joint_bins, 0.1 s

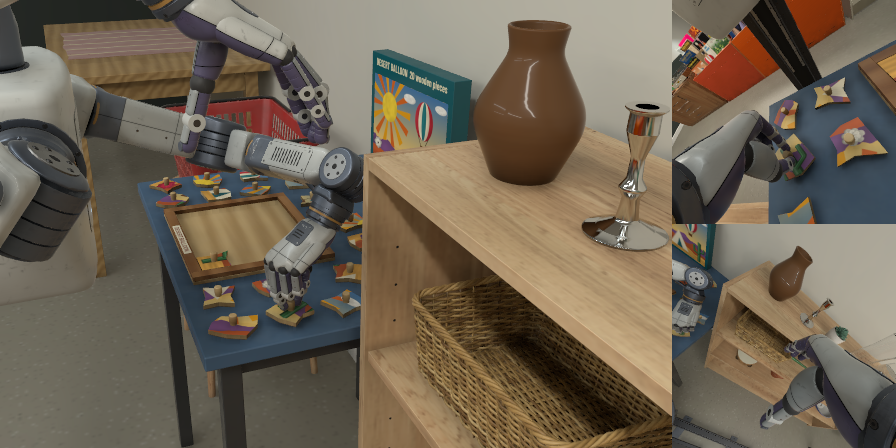R joints 51 132 -3 130 131 -75 27, 278 -333 419, 0 0 -100, 100 0 0, 96, tips 15 -12 123, 21 106 124, 4 106 125, -13 107 122, -28 104 102. L joints 65 14 -76 85 103 -99 -93, 413 -11 31, 0 0 -100, 97 26 0, 1, tips 15 -34 124, 16 -57 126, 6 -44 70, -10 -40 62, -21 -39 56. Torso joints 600. Camera 108 -967 624, 34 84 -42, 93 -37 0

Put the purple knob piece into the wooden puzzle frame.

128 128 129 128 128 128 128 255 128 128 128 128 128 128 128 128 128 128 128 128 128 128 128 128 135 133 137 130 132 142 0 128 128 128 128 128 128 128 128 127 128 128 127 128 128 128 128
